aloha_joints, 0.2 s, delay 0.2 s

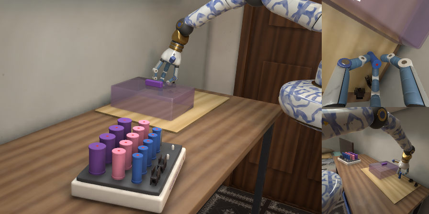R joints 4 64 0 60 21 44 -17, 728 14 62, 25 24 -94, 97 -5 24, 29, tips 0 -22 146, 20 11 146, -19 11 147. Torso joints 543. Base. Camera -3 1322 445, 46 -83 -31, -86 -50 6
[0.078, 1.117, 0.006, 1.044, 0.364, 0.775, -0.293, 0.20, 0.000, -0.022, 0.146, 0.020, 0.011, 0.146, -0.019, 0.011, 0.147, 0.543, 0.000, 0.000, 0.000]

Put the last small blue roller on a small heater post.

[0.078, 1.121, 0.007, 1.047, 0.365, 0.767, -0.295, 0.04, 0.000, -0.014, 0.146, 0.013, 0.008, 0.146, -0.012, 0.006, 0.147, 0.543, 0.000, 0.000, 0.000]
